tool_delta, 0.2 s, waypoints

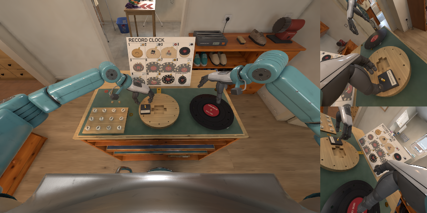R 230 375 343, 0 100 0, -51 0 86, 96, tips 15 -12 123, 21 106 124, 4 106 125. L -86 450 349, 0 100 -2, -96 0 -26, 43, tips 15 -18 124, 24 -76 125, 6 -76 125. Base. Head 0 55. Camera 551, 0 82 57, 100 0 0

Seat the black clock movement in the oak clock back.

R500500500i500500500 L502500501501499470501t500500500i500500500m500500500 B500500500 E499500
